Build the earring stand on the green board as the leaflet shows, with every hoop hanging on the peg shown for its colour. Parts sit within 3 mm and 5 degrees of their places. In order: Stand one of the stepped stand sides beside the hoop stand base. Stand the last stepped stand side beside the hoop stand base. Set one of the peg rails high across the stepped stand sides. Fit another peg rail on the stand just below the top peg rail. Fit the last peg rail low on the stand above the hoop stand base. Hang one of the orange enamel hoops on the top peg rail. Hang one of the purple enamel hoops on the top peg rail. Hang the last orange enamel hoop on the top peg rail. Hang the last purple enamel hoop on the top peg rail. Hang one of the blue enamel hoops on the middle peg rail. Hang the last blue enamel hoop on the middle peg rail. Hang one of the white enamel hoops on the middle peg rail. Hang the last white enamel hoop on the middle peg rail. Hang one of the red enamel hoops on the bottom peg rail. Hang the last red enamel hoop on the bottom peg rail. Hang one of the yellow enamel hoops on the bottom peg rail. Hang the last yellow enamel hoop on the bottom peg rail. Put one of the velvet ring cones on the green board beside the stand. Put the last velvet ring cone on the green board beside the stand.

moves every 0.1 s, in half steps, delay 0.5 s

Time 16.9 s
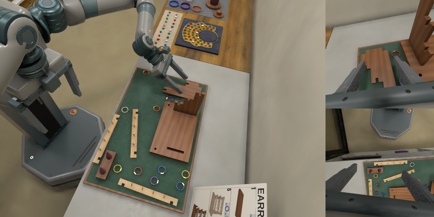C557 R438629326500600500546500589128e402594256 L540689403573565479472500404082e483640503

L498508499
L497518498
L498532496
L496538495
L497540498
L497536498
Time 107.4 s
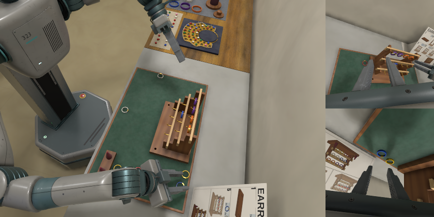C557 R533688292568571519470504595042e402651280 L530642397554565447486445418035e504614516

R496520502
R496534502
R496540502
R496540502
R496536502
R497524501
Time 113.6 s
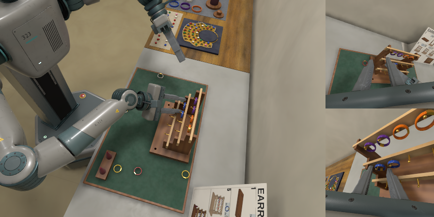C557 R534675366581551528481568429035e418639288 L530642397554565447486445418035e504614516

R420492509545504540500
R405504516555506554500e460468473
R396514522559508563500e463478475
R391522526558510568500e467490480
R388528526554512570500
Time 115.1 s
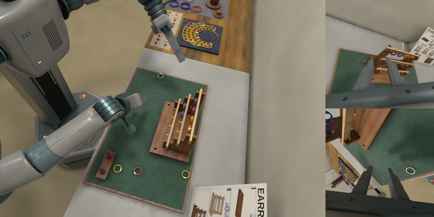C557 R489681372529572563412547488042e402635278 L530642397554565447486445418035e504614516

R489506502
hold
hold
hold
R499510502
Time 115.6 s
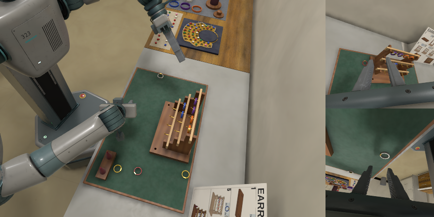C557 R473689376503571570400504500042e402638278 L530642397554565447486445418035e504613516

R498522503
R498534503
R498540503
R498540503e503520502
R498536503
R499526502
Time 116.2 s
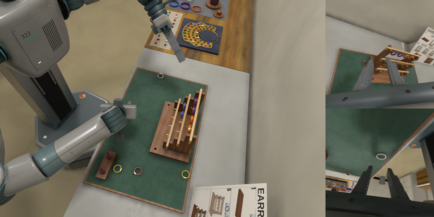C557 R472691376500571570400500500042e403640279 L530642397554565447486445418035e504613516

R499514502
R497508501
R497504501500500500460
R497500501500500500460
R498498499500500500470
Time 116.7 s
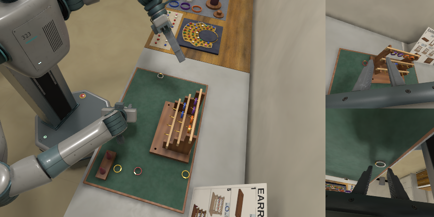C557 R472698376500571570400500500042e403643279 L530642397554565447486445418035e504614516

hold
hold
R499486502501500498500
R500472500499500494500
R512456493496496478500
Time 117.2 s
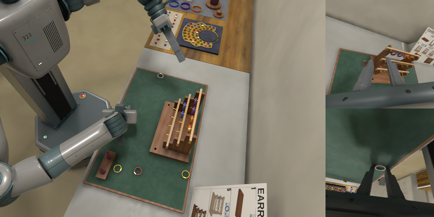C557 R472700376500571570400500500030e403644279 L530642397554565447486445418035e504614516

R527448485489492459500e482468488
R546444471484486438500e476470486
R560444461479482428500e474468485
R573446453472480423500
R581446448468482423500
R583448448462482424500
R585450446458482426500
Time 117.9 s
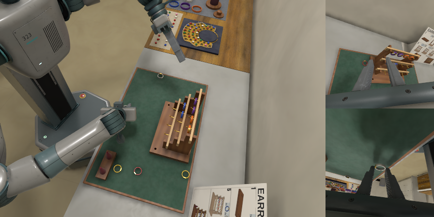C557 R474695375506572569400510498030e402642278 L530642397554565447486445418035e504614516

R584454443451482429500
R587456443449484432500e503478499 L497498501
R588458441445486434500
R588460444441486437500
R587468445440488443500
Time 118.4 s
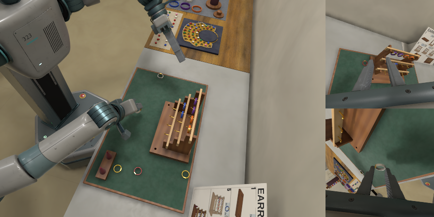C557 R488684367536573558419556479030e397636275 L530642397554565447486445418035e504615515

R584472450443490449500
R571482459452494460500
R556490470466496472500
R537498481480500484500
R521500490
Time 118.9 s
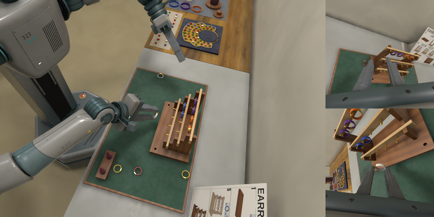C557 R508675354566565538460573444030e398632276 L530642397554565447486445418035e504614516

R509500497
hold
hold
hold
R506500499
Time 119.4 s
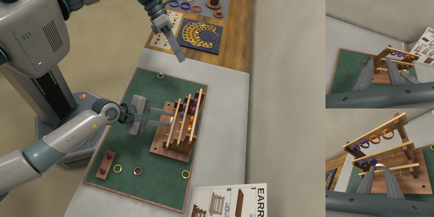C557 R521673348579556525479562425030e401633277 L530642397554565447486445418035e504614516

R514500497498498499500
R523500494
R527500492
R524502492501500498500
R518506495
R509510497
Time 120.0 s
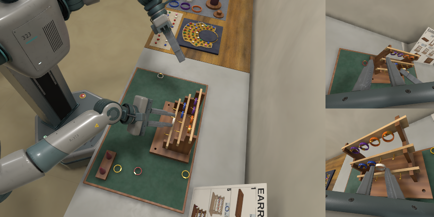C557 R523673347580556523479562424030e403633278 L530642397554565447486445418035e504614516

R504510501
hold
hold
hold
hold
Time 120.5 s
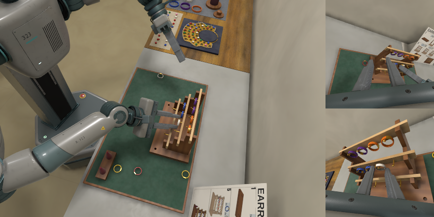C557 R528674346580555524480562424030e405634280 L530642397554565447486445418035e504614516

R498498499500500500510 L494510508497498508507
R496498499500500500505 L490524515494496516500
R485490497 L483548529486492532500
R471480493 L475566541480490547500
R454460479 L470580552475486563500
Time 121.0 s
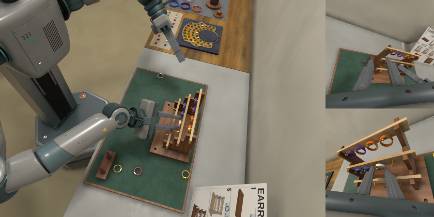C557 R528676346580555524480562424030e406635280 L530642397554565447486445418035e504614516

R441446463 L466586554475482573500
R430444424 L465588556478480579500
R427452390 L463586552480478583500
R430464364 L463584552486476585500
R438474359 L463580552491476585500e473536547
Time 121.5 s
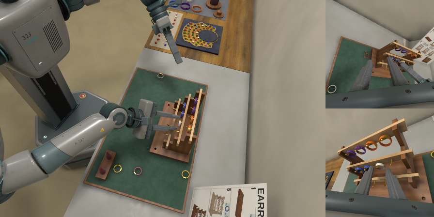C557 R526674345580555524480562424035e404634279 L528650401544570444501437422042e503619521

R449482379 L464580553498476585500
R460486408 L466578554502476586500
R474490442 L467578553506478584500
R485494468 L468574551511480580500
R493496486 L471562543512484568500
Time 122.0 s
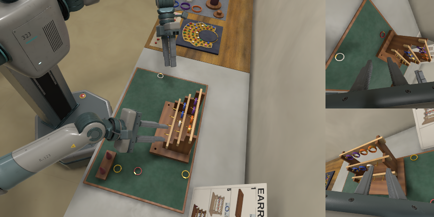C557 R513665326580555524480562424035e386627271 L521668412511577437548440436042e496631536

L477548535511488551500
L484530523509492533500
L490518515505496518500
hold
L496502502
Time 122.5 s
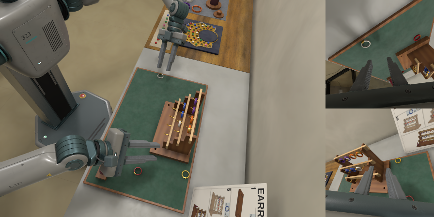C557 R507663310580555524480562424035e373626267 L514685423476574437582481446042e492637542

L497498501502500501500
hold
hold
hold
hold
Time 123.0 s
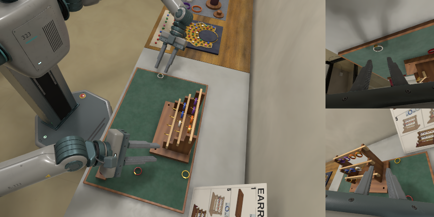C557 R507663310580555524480562424035e372626267 L512690427464570439586500450042e492641542

hold
L498498499
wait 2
L497508498
L497520498498500499500
L495534497
L497540498
L497540498
L498536499
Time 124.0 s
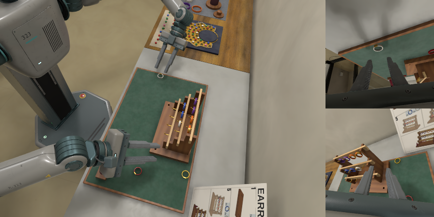C557 R507663310580555524480562424035e372626267 L512690427464571439586501450042e492641541

L498526499e504502493
L500516500e503500495
hold
L499502502501500498460
L499500502500500500460
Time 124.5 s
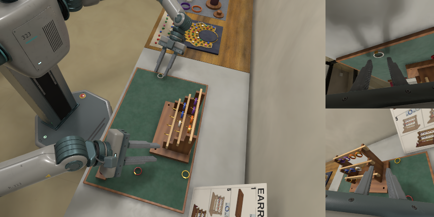C557 R507663310580555524480562424035e372626267 L511697426464570439586500450042e492643541

L497498501500500500490
L497498501500500500490
L497496501500500500490
L497486501499500497500
L498472496499502494500
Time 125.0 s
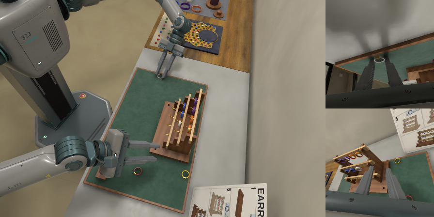C557 R507663310580555524480562424035e372626267 L511700426464570439586500450029e492644541

L499456473493504478500
L499448444485508461500
L497446408481512446500
L496448381479514438500
L493450363480514433500
L495452354482514430500e549484413
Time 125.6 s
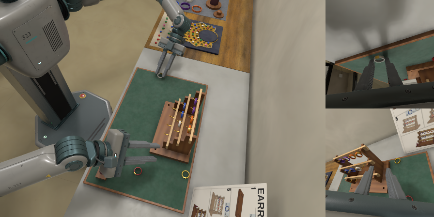C557 R507663310580555524480562424035e372626267 L511697425466571438586496449029e492643541

L491454352486514431500e554478394
Re506496502 L492454350489514430500
L494456351494512431500
L497458351496512430500
L500460350499510430500
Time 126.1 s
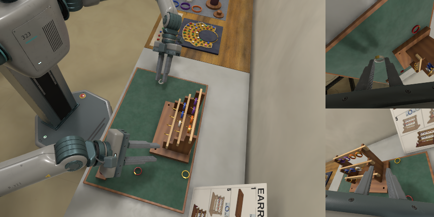C557 R507663310580555524480562424035e372626267 L511688405488573432573461445029e496641535

L501460351502510429500
L503462352506508427500e521486319
L506466355510508427500e509476318
L512470364515506428500e498470320
L519474378517504432500e487470337
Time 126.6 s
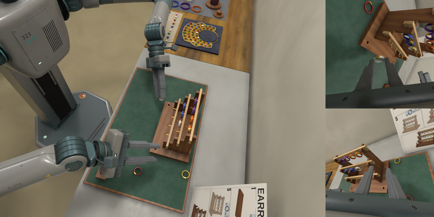C557 R507663310580555524480562424035e372625267 L511680375516569429540430441029e507637511

L528482408515502442500e484480376
L532492442512502457500e485488415
L529498471507500476500
L521500490503500488500
L513500499
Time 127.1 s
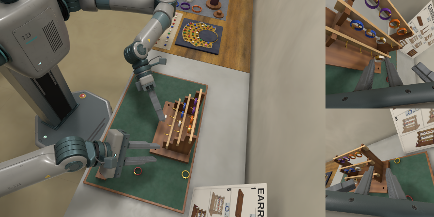C557 R507663310580555524480562424035e372626267 L513673345543559431499424435029e512633475

hold
hold
hold
hold
hold
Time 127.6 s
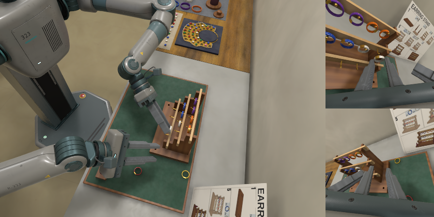C557 R507663310580555524480562424035e372625267 L518672334556551435481432430029e510630458

hold
hold
L499498504
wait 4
L507500500
L516500498
L525500495
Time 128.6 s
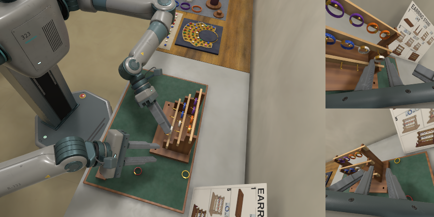C557 R507663310580555524480562424035e372625267 L519672334556551435481432430029e510630458

L529500496
L525504495
L521508497
L510510499
L504510501
Le501500498
L501502503
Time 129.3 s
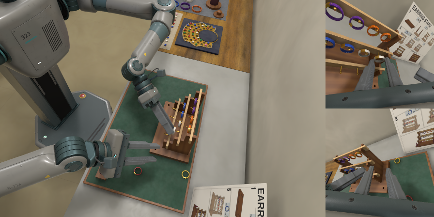C557 R507663310580555524480562424035e372625267 L522673334556551435481432430029e510631459

hold
hold
hold
L499498502502500501510
L499498502502500501505
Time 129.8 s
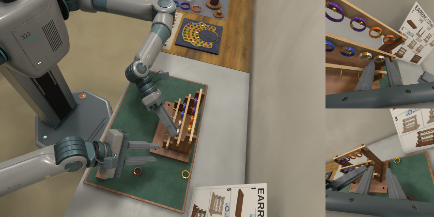C557 R507663310580555524480562424035e372625267 L525675333556551435481432430029e510632459

hold
hold
L496494507
L490488515
L478480526497500501500
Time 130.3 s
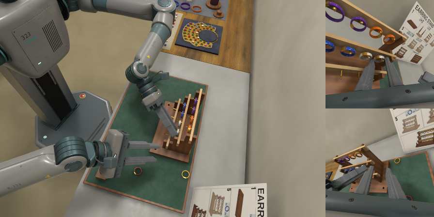C557 R507663310580555524480562424035e372625267 L525675333556552435481432429039e510632459

L464470536498500503500
L450462549496498509507e504482529
L438454564494496520500e505474542
L437454583489492534500e510478572
L450458604486488549500e511488602
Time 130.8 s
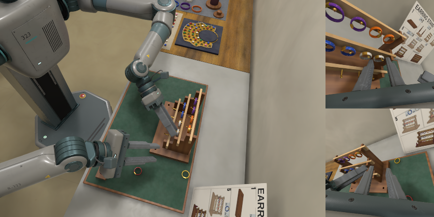C557 R507663310580555524480562424035e372625267 L524674334556552435481432429034e510631459

L475472616485482562500e508500621
L503488620485480569500e503514639
L529506614487476573500e496518639
Re504502501 L549516606489476574500
L564526598493474575500
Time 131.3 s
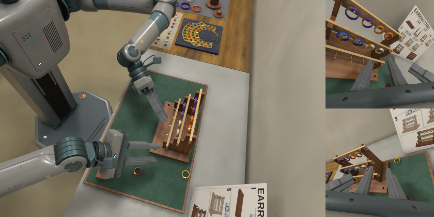C557 R507663310580555524480562424035e372625267 L512666347549556434495426433041e512627471

L574530591494472573500
L580540582498470571500
L585546574501468570500
L587552564506468569500
L589558555509468569500
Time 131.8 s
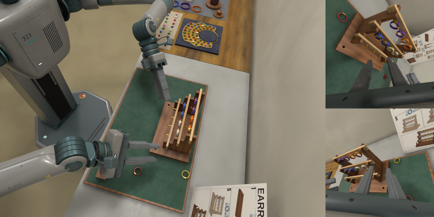C557 R507663310580555524480562424035e372626267 L516666368531569434537428442041e511629493

L585562538511468566500
L578568521514468562500
L561564502513470552500
L539556485511476541500
L521538480509484526500
